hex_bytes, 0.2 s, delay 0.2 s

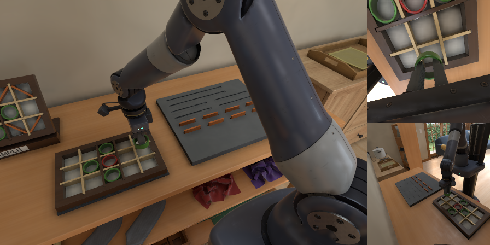R -138 519 472, 1 100 0, -40 0 91, 18. Base. Camera 605, 0 68 73, 100 0 0

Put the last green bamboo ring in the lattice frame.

8908118AB800800800C50800800800
